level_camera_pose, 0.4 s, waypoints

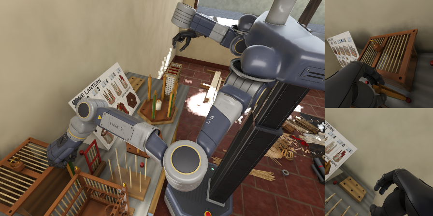R 135 399 1064, -36 93 4, -93 -36 10, 30, tips 15 24 124, 24 70 125, 6 69 125, -10 40 66, -21 39 60. L -281 543 323, -2 100 1, 86 1 52, 13, tips 14 -32 124, 23 -62 125, 6 -59 125, -10 -43 56, -22 -42 51. Base. Camera 735, 6 65 76, 100 -9 0
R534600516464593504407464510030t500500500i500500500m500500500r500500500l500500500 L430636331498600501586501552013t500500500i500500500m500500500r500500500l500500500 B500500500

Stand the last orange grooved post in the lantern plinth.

Ri500501500 L432636341498600502586500551000t501490497i499504499m500505498
